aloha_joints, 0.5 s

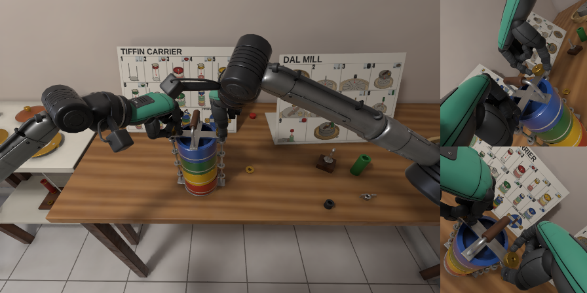R joints 71 28 -65 112 42 -93 60, 476 -1 222, 0 0 -100, 98 19 0, 16, tips 16 25 125, 16 70 126, 7 44 70, -10 41 62, -22 41 56. L joints 32 51 -29 123 61 -54 3, 480 100 212, 26 -25 -93, -66 66 -36, 0, tips 21 -44 80, 17 -51 125, 7 -43 75, -10 -40 66, -22 -39 59. Torso joints 305. Base. Head 0 42. Camera 110 0 543, 70 0 -72, 0 -100 0
[0.557, 0.891, -0.509, 2.152, 1.059, -0.935, 0.047, 0.00, 0.021, -0.044, 0.080, 0.017, -0.051, 0.125, 0.007, -0.043, 0.075, -0.010, -0.040, 0.066, -0.022, -0.039, 0.059, 1.235, 0.482, -1.135, 1.957, 0.735, -1.617, 1.039, 0.17, 0.016, 0.025, 0.125, 0.016, 0.070, 0.126, 0.007, 0.044, 0.070, -0.010, 0.041, 0.062, -0.022, 0.041, 0.056, 0.305, 0.000, 0.000, 0.000, 0.000, 0.734]

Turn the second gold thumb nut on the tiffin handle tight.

[0.555, 0.884, -0.525, 2.136, 1.050, -0.940, 0.040, 0.00, 0.021, -0.044, 0.080, 0.017, -0.053, 0.125, 0.006, -0.043, 0.075, -0.010, -0.040, 0.066, -0.022, -0.038, 0.060, 1.236, 0.479, -1.134, 1.950, 0.736, -1.615, 1.035, 0.00, 0.002, 0.038, 0.124, 0.028, 0.057, 0.124, 0.007, 0.044, 0.069, -0.010, 0.041, 0.063, -0.021, 0.041, 0.055, 0.305, 0.000, 0.000, 0.000, 0.000, 0.734]
